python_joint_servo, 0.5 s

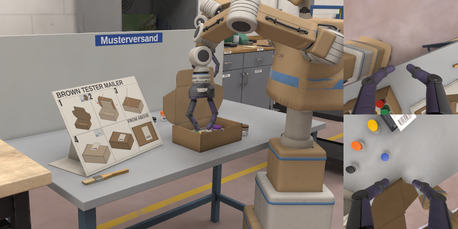R joints 140 46 -134 115 -72 33 -29, 332 -342 241, -9 5 -99, -100 0 9, 52, tips 0 -35 146, 0 34 146. L joints 113 10 -122 92 -72 22 7, 399 200 152, -6 16 -99, 94 35 0, 25, tips 0 21 146, 0 -21 146. Torso joints 516. Base. Camera 550 1575 548, -3 -97 -25, -100 3 2
right.servo_j([2.445, 0.797, -2.335, 1.998, -1.254, 0.573, -0.513])
right.gripper.move(0.052)
right.move_thumb(0.000, -0.035, 0.146)
right.move_index(0.000, 0.034, 0.146)
left.servo_j([1.979, 0.182, -2.124, 1.605, -1.262, 0.391, 0.124])
left.gripper.move(0.025)
left.move_thumb(0.000, 0.021, 0.146)
left.move_index(0.000, -0.021, 0.146)
torso.move(0.516)
base.move(0.000, 0.000, 0.000)

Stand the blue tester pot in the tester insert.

right.servo_j([2.048, 0.799, -2.263, 1.781, -1.172, 0.259, -0.796])
right.move_index(0.000, 0.033, 0.146)
left.servo_j([1.979, 0.182, -2.123, 1.607, -1.262, 0.390, 0.126])
